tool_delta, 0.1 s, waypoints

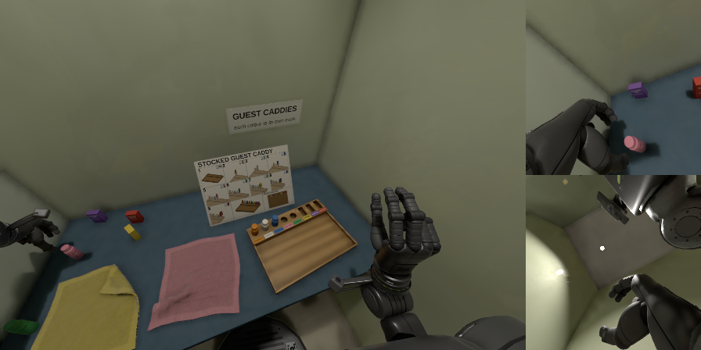R 222 246 206, -3 -55 84, -15 -82 -55, 50, tips 15 14 124, 24 79 125, 6 80 125, -10 40 66, -22 39 59. L -710 564 285, 1 100 0, 65 0 -76, 58, tips 15 -10 124, 24 -84 125, 6 -83 125, -10 -40 66, -21 -39 60. Base. Head -9 43. Camera 689, 0 68 74, 100 0 0

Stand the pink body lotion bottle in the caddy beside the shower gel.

R500500500499501500500t500500500i500500499m500500501r500500500l500500500 L501500509500500500490t500494500i500505500m500505500r500500500l499499499 B500500500
